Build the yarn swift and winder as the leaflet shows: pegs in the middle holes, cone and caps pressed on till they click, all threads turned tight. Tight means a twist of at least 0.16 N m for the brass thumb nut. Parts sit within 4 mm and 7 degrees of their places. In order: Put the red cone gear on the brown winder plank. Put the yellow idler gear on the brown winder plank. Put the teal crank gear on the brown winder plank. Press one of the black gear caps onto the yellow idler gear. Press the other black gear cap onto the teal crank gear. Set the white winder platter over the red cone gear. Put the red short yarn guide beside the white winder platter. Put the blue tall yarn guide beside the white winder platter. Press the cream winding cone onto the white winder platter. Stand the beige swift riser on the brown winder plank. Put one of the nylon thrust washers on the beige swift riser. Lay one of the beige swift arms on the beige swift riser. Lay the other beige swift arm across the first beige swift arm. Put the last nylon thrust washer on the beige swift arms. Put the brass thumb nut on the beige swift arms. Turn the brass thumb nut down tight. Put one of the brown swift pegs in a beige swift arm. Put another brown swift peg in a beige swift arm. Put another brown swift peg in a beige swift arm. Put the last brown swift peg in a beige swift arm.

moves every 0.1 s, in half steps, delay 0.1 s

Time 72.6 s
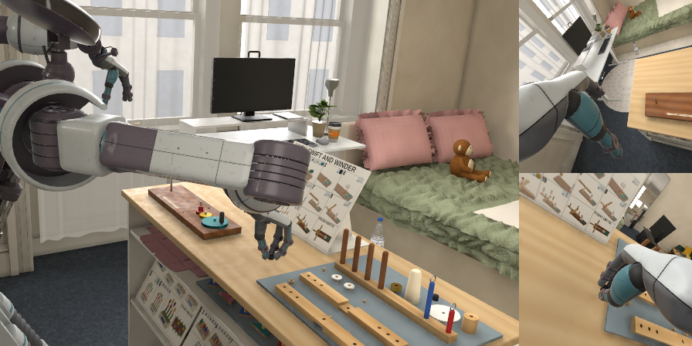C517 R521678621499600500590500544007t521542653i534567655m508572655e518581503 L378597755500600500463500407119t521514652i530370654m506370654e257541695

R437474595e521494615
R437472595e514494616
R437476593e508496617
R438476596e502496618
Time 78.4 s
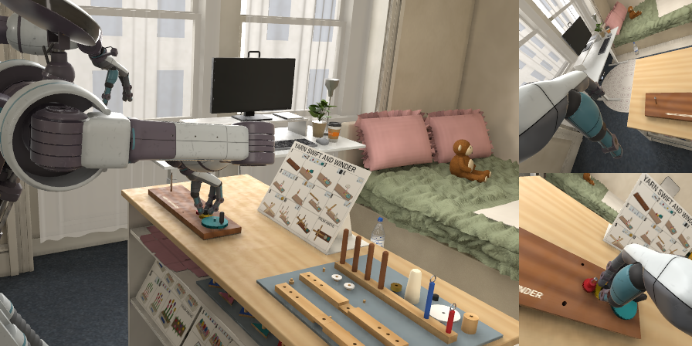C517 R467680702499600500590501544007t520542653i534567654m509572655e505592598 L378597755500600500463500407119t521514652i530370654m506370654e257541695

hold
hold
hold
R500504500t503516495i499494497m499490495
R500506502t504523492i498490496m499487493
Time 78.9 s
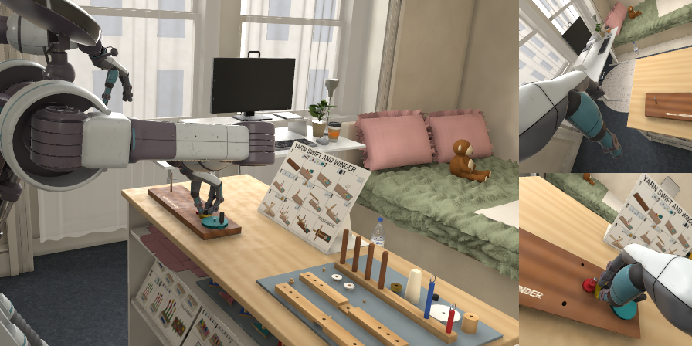C517 R467680702499600500590501545007t520542653i533567654m509572655e505592598 L378597755500600500463500407119t521514652i530370654m506370654e257541695

R500508502t503524492m499487493
R500508502
R500510502i498492497
hold
hold
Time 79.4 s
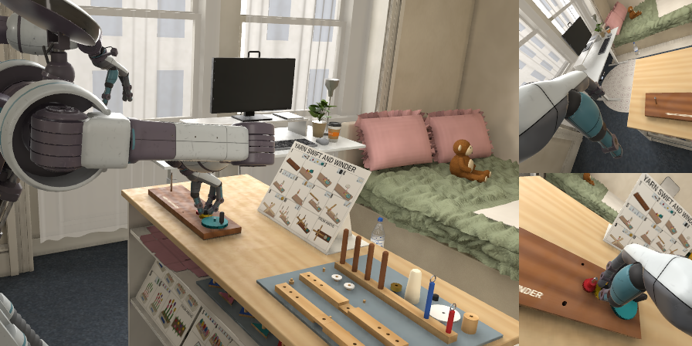C517 R467680702499600500590500545005t521542653i534565654m509571654e505593598 L378597755500600500463500407119t521514652i530370654m506370654e257541695

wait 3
R500502502
Rt502518495i498494498m499490496
Rt501506498i499498499m500496498
Rt500499500i500501500m500501500
R500504500
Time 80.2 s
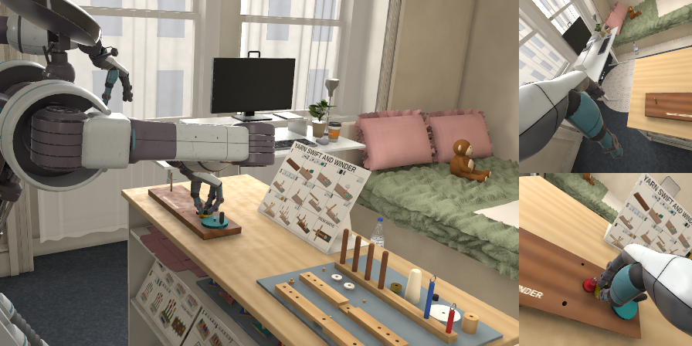C517 R467680702499600500590501545006t521542653i533565654m509571654e505593598 L378597755500600500463500407119t521514652i530370654m506370654e257541695

Ri500501500m500501500
Rt501500500i500501500m500501500
Rt500498500i500503500m500503500
Rt500496500i500504500m500505500
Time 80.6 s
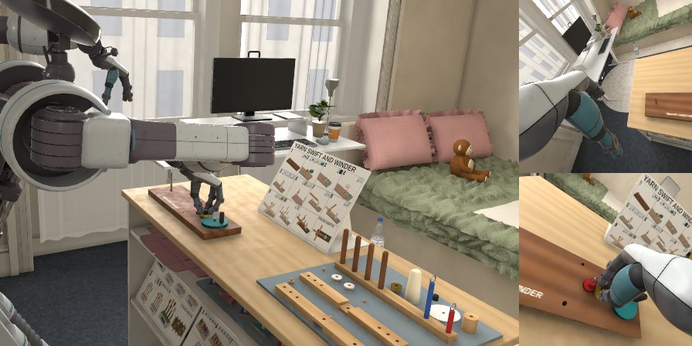C517 R467680702499600500590501545009t521540653i534567654m509573654e505593598 L378597755500600500463500407119t521514652i530370654m506370654e257541695

Ri500504500
Rt500499500i500504500m500501500
Rt500501500m500499500
Ri501502500
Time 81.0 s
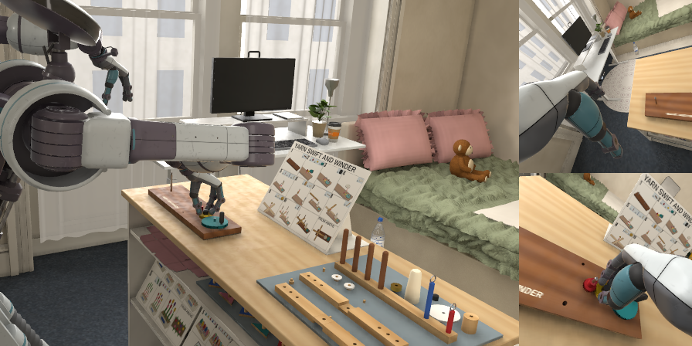C517 R467681702499600500590501545017t521537653i534570654m509577654e505593598 L378597755500600500463500407119t521514652i530370654m506370654e257541695

Rm500499500
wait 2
R498498498i500500501
R497494493t501503500i499502502m500500501
Rt501507500i499498501m500496501
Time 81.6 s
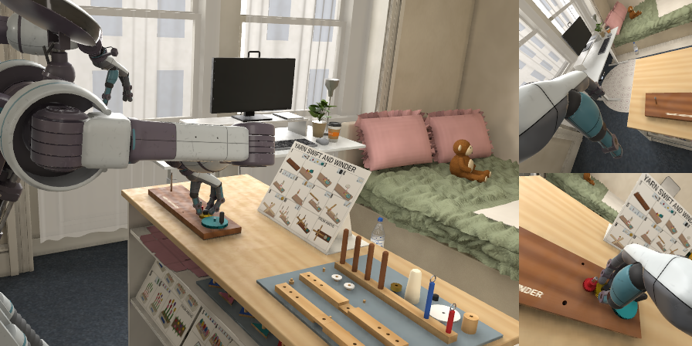C517 R467680701499600500589501545016t521538653i534572654m509576654e505593598 L378597755500600500463500407119t521514652i530370654m506370654e257541695

Ri499495500
Rt500506500i500493500m500495500
Rt500503499i500498499m500498499
Rt500506498i499497498m500497498
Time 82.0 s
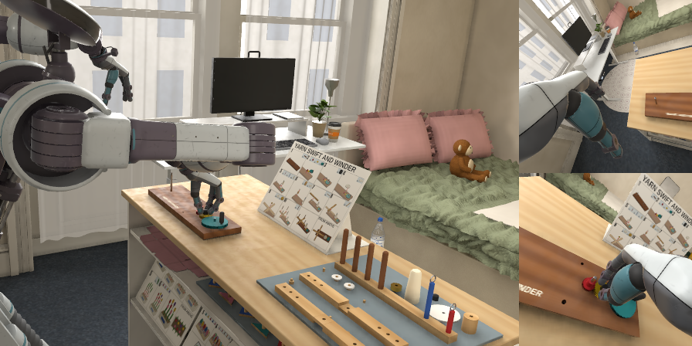C517 R467680701499600500590501545009t521543654i534570656m509573656e506592597 L378597755500600500463500407119t521514652i530370654m506370654e257541695

Rt501510496i499497497m500496497
Ri499496498m500495497
Rm500495498
hold
